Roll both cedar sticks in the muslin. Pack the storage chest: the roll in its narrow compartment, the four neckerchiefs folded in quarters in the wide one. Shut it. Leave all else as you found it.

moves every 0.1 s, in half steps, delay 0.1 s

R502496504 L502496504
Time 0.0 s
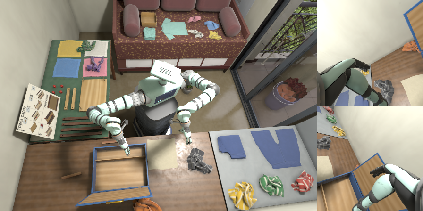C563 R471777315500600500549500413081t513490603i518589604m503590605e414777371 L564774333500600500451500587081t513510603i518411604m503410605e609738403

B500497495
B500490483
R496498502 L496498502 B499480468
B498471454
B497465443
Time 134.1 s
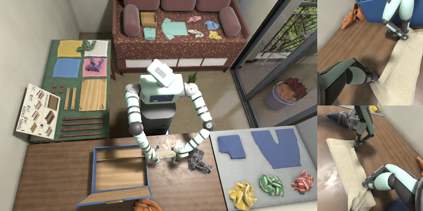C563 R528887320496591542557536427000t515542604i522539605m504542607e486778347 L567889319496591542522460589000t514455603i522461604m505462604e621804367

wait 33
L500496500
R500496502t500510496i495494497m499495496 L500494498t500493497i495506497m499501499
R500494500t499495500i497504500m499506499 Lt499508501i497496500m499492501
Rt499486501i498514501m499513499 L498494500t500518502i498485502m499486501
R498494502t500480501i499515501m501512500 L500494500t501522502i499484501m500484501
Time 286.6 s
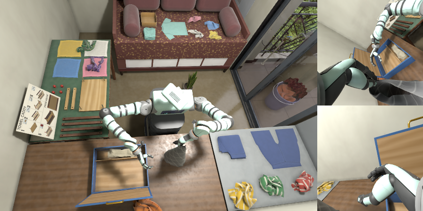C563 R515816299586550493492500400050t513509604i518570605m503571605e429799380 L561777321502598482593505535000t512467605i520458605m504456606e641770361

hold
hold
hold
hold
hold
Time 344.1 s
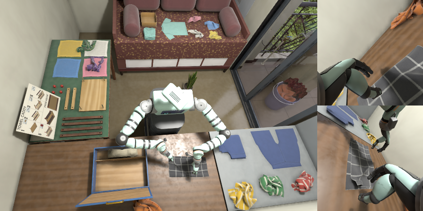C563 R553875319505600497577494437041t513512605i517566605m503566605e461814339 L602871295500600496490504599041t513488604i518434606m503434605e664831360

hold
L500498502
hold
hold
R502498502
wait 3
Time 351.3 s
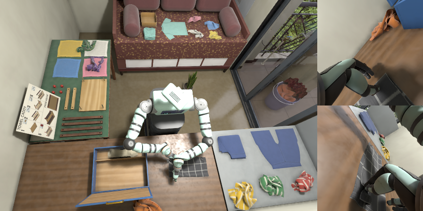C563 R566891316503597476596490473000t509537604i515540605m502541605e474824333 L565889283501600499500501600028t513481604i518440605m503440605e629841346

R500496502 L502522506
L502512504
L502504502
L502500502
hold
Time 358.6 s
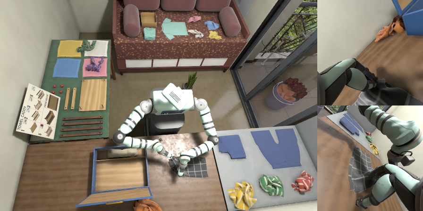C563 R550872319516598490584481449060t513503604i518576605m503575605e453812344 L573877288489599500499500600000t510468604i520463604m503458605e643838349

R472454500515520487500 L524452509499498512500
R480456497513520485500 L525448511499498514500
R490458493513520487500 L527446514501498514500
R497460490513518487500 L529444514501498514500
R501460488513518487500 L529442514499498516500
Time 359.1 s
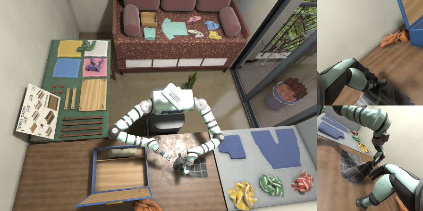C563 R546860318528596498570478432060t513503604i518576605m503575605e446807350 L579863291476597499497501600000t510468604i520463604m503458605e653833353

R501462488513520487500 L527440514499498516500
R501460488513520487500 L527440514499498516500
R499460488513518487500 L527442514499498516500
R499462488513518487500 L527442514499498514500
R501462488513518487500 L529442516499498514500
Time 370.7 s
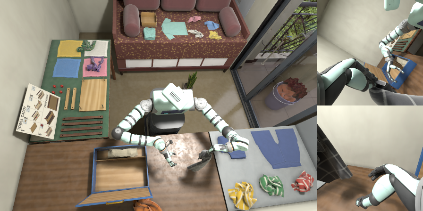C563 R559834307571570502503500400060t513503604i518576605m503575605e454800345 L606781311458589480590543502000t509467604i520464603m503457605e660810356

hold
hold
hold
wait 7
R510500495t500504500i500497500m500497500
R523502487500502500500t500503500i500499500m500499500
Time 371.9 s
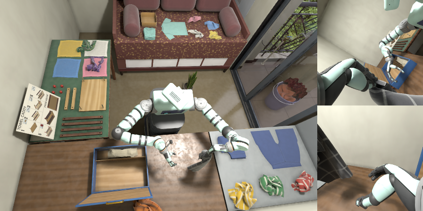C563 R559834307571570502503500400060t513503604i518576605m503575605e454800345 L606781311458588480590543502000t509467604i520464603m503457605e660811356

R537504478t500508500i500495500m500497500
R548506473500502500500t500501500i500499500m501500500
R552508471t500507500i500495500m500497500
R552508471498504500500t499500500i500499500m500498500e558512469
R552508473t500505500i500497500e558510473
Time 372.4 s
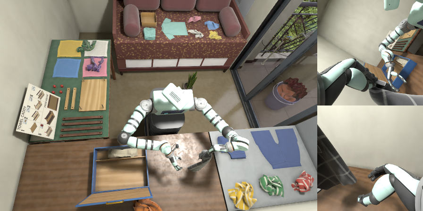C563 R573837299571571501501500400048t513510604i518570605m503572605e468803336 L606781311458588480590543502000t509467604i520464603m503457605e660811356

R551510475t500498500i500501500e553512477
R553514485500502500500
R552518495i500501500 L498498504
R544516500498502498500
R534514504
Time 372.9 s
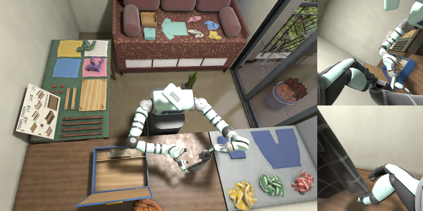C563 R586841295571571500500500400050t513509604i518571605m503571605e480806331 L607781311458588480590543502000t509467604i520464603m503457605e660811356

R524508505
R514502505
R506500502
hold
hold
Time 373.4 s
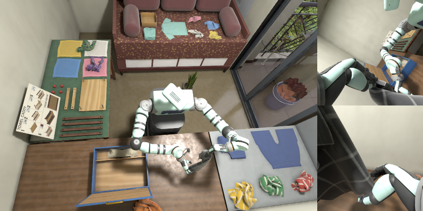C563 R591843295571570500499500400050t513508604i518571605m503571605e486809330 L607781311458588480590543502000t509467604i520464603m503457605e660811356

hold
hold
hold
R496496502
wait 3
R500496502t500505500i500495500m500495500
R500494500
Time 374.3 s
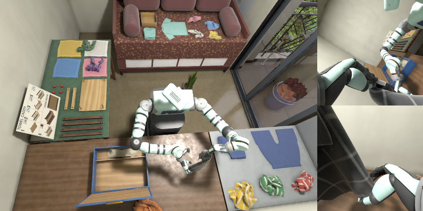C563 R591843295571570499499500400050t513508604i518571605m503571605e486809330 L606781311458588480590543502000t509467604i520464603m503457605e660811356

R500494498t500505500i500495500m500495500
R500494498t500504500i500495500m500495500
Rt500504500i500495500m500495500
Rt500504500i500495500m500495500
Rt500504500i500495500m500495500
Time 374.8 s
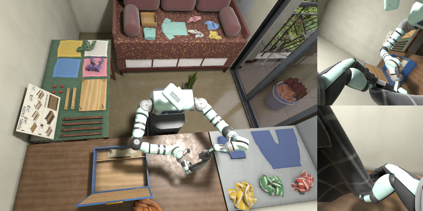C563 R591843294571570499499500400035t513515605i518562605m503563605e487809330 L607781311458588480590543502000t509467604i520464603m503457605e660811356

Rt500504500i500495500m500495500
Rt500504500i500495500m500495500
Rt500504500i500495500m500495500
Rt500504500i500495500m500495500
Rt500505500i500495500m500495500
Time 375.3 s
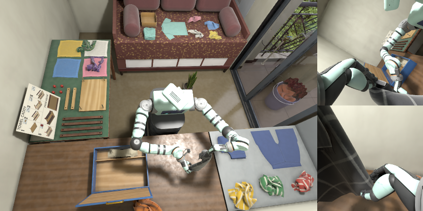C563 R591843294571570499499500400021t513521605i518555605m503555605e487809330 L607781311458588480590543502000t509467604i520464603m503457605e660811356

Rt500505500i500494500m500495500
Rt500505500i500494500m500495500
Rt499505500i500494500m500494500
Rt499505500i500494500m500494500
Rt500505500i500494500m500494500
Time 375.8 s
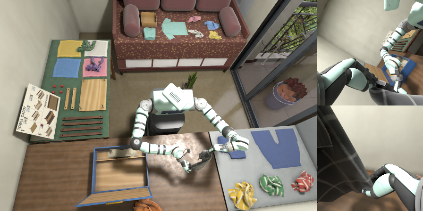C563 R591843294571570499499500400006t513528605i518546606m503547606e487809330 L606781311458588480590543502000t509467604i520464603m503457605e660811356

Rt500505500i500493499m500494500
Rt500505500i500494498m500494500
Rt500506499m500495499
Rm500497498
Rt501513496i499492497m501495497
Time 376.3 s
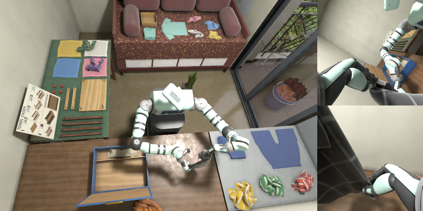C563 R591843294571570499499500400000t512530606i518542605m503541607e487809330 L606781311458588480590543502000t509467604i520464603m503457605e660811356

Rt502519493i498488495m501493496
Rt502521492i498487494
hold
hold
R486492503498496504500 L496498508502502498500
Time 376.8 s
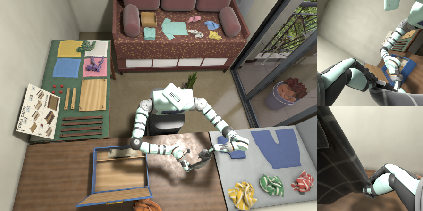C563 R591843294571570499499500400000t512531605i517542605m503541606e487809330 L606781311458588480590543502000t509467604i520464603m503457605e660811356

R470486504496494508500 L493500514502504498500
R454480505495490512500 L491500522502504498500
R442476507493486516500 L490502528502506496500
R437474509491486516500 L488508529504508496500
R439476511491484518500e455466522 L488512529504508496500
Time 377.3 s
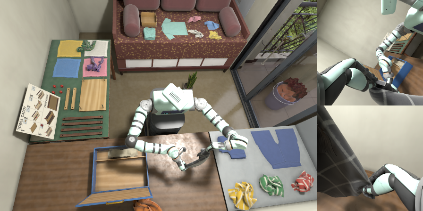C563 R580839295564577501508495400000t512531605i518542605m503541606e478804332 L605782316459590484591541499000t509467604i520464603m503457605e661811357

R439478511493484520500e457466524 L488518529504508496500
R439476513493484520500e457470526 L490522532504508496500
R439478515491482520500e456476528 L490528534504508496500e504528502
R441480517491482520500e458480528 L488534533504508496500
R441484521491482520500e460480528 L486540533506508496500
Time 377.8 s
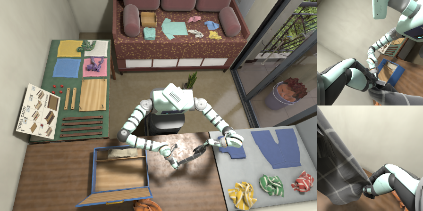C563 R563834298549587503525489404000t512531605i518542605m503541606e465795339 L602789324461592490592538494000t509467604i520464603m503457606e664816358

R445486521491482522500 L486546533506510496500
R449488523491482522500 L488550531504510494500
R453492523491482520500 L490552532504508496500
R459496524493484518500 L490554532506508496500
R465498524493486518500 L490556530504508496500
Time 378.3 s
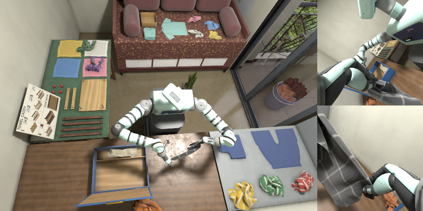C563 R548832304531595501543487411000t512531605i518542605m503541606e454791348 L599804333464593497593535488000t509467604i520464603m503457606e666826361

R469500524493486516500 L491556526504508496500
R473502525493486516500 L491558526504506496500e497548512
R477504525493488516500 L493558526504506496500
R478506527493488516500 L493556524504506496500
R480506527495488514500 L493558522504506496500
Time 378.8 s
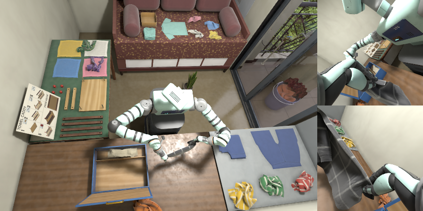C563 R540833310517599497556488418000t512531605i518542605m503541606e448790354 L597821340467594503593533484000t509467604i520464603m503457606e667838366

R485508525495490512500 L493556522502506498500
R489508521495490510500 L493548520502504498500
R491506518496492508500 L495536516502504498500e493532512
R493504512498496506500 L497524510
R495502510500498504500 L498516506500502498500
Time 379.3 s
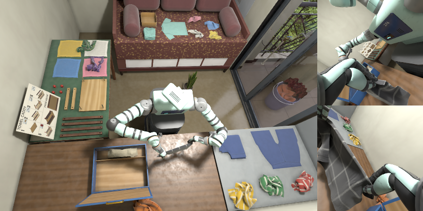C563 R535836315507600493564490424000t512531605i518542605m503541606e446790357 L595835344469595506593532481000t509467604i520464603m503457606e667850372

R498498506500498502500 L500506504
L500500504
hold
hold
hold
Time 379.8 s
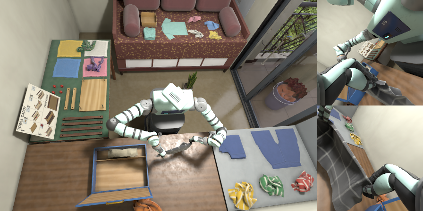C563 R535836316506600493565491424000t512531605i518542605m503541606e445789357 L595836345470595506593531480000t509467604i520464603m503457606e667851372

hold
R502498502
hold
hold
hold
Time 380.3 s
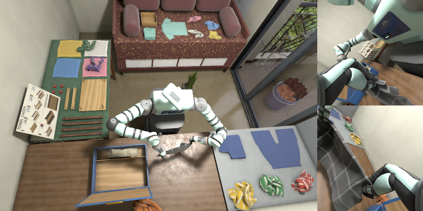C563 R535836316506600493565491424000t512531605i518542605m503541606e446790357 L595836345470595506593531480000t509467604i520464603m503457606e667850372

hold
hold
hold
hold
hold
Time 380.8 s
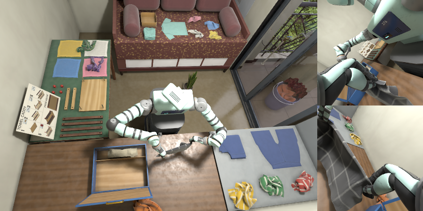C563 R535836316506600493565491424000t512531605i518542605m503541606e446790357 L595836345470595506593531480000t509467604i520464603m503457606e667850372

hold
hold
hold
hold
hold
hold
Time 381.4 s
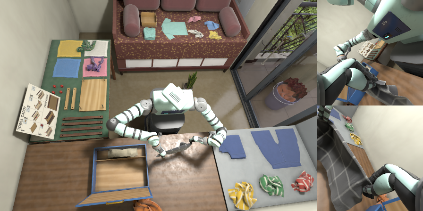C563 R535836316506600493565491424000t512531605i518542605m503541606e446790357 L595836345470595506593531480000t509467604i520464603m503457606e667850372

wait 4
R502496500
R509496486500496500500 L500496504502500498500
R520498469500490500500 L500496504504502496500
R533498450498484500500 L500498504504504496500
R542496436498482500500 L500498504504504494500
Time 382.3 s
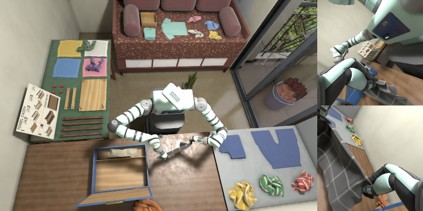C563 R540836309506600494570491429000t512531605i518542605m503541606e450791351 L595836345472596509593529479000t509467604i520464603m503457606e667849371

R552496435498480500500 L500496506506504492500
R559496439498478500500 L498496508506504492500
R567496448498480500500 L498496508506506494500
R569496454498482498500 L500498506506506494500
R560496463498484498500 L500498506504504494500
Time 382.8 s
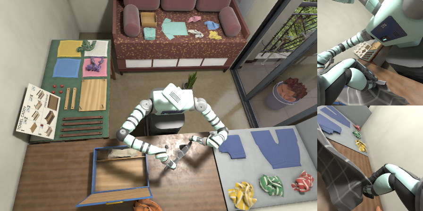C563 R555836294507600495582492443000t512531605i518542605m503541606e463795340 L595836346478596516594525477000t509467604i520464603m503457606e668845369

R547498475498486500500 L498496506502502496500
R533496484498490500500 L498496504502502498500
R521496489498494498500
R510496497e514502495 L498498504500500498500
Re508494498
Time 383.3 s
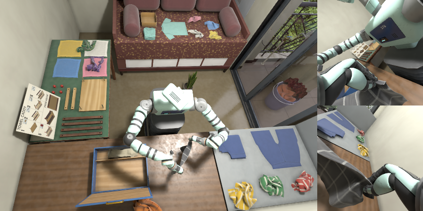C563 R565836287508600496587491451000t512531605i518542605m503541606e475798334 L595836347481596518594523475000t509467604i520464603m503457606e668843368

hold
hold
hold
hold
L500496502
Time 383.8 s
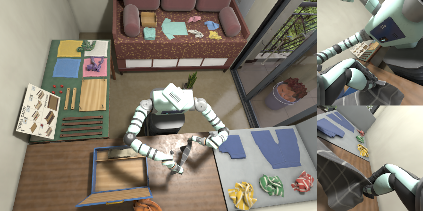C563 R565836287508600495587491451000t512531605i518542605m503541606e476797334 L595836347482597518594522476000t509467604i520464603m503457606e668843368

R498496502
hold
R498498502
hold
hold
hold
